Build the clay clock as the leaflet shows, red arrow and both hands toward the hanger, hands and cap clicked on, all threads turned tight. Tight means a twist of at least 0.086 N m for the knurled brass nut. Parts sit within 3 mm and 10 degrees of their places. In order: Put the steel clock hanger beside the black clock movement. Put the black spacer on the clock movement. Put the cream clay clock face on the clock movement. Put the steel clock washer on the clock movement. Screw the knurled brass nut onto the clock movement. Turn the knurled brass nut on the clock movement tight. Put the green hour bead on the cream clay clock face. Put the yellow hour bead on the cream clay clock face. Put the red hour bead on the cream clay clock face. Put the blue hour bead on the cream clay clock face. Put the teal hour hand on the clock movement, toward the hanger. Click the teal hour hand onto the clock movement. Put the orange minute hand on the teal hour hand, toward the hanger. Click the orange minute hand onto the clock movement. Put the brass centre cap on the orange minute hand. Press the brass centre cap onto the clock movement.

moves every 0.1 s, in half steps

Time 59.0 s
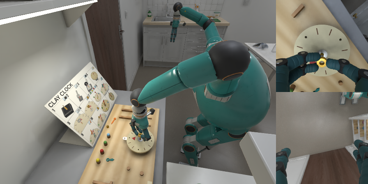C537 R576591572500600500463500407126t500425646i512574647m488574647e643565565 L497639352500600500558500419011t500516629i512489631m488487631e551533329

hold
L500512500
L501524497
L501524497e488516491
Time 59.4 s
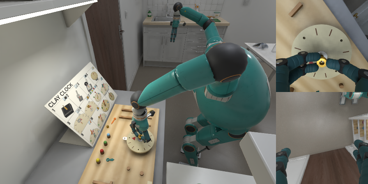C537 R576591572500600500463500407126t500425646i512574647m488574647e643565565 L497642352500600500558500419011t500516629i512489631m488487631e549534329

L500518500
L500514500
L500510500
hold
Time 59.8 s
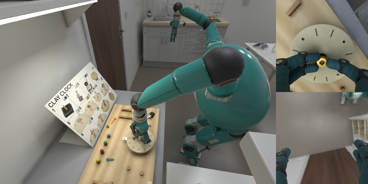C537 R576591572500600500463500407126t500425646i512574647m488574647e643565565 L497644352500600500558500419011t500516629i512489631m488487630e548536328

hold
L501504497499544498500t500494498i500506497m500508496
L501504497499590498500t500493497i500507496m500508495
L501504497502610499500
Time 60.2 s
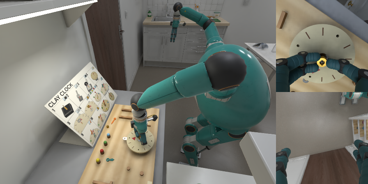C537 R576591572500600500463500407126t500425646i512574647m488574647e643565565 L497644352500600500520500402011t500516629i512489630m488487630e548538325

L501504497502612499500t500492496
L501504497499612498500
L499504498499610498500
L500504500500612500500
